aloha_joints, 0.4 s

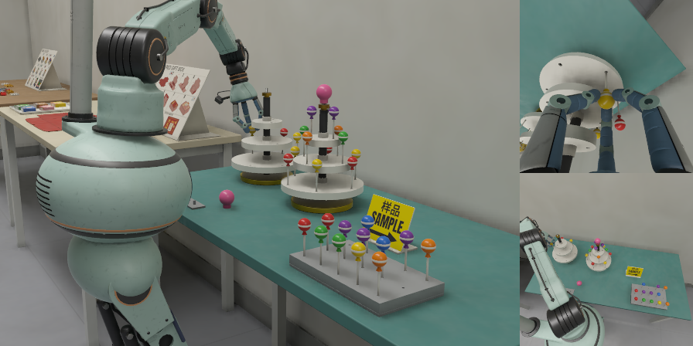R joints -42 65 51 -21 65 44, 534 398 150, 15 -23 -96, 98 13 12, 21, tips 0 -18 146, 16 9 147, -16 10 147. Torso joints 313. Base. Camera -503 -1315 499, 51 82 -24, 85 -53 0
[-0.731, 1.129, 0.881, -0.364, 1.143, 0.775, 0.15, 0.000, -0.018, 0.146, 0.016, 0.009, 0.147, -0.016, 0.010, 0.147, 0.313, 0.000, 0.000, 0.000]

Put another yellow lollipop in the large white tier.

[-0.732, 1.139, 0.879, -0.366, 1.135, 0.780, 0.04, 0.000, -0.011, 0.143, 0.005, 0.004, 0.142, -0.005, 0.003, 0.141, 0.313, 0.000, 0.000, 0.000]
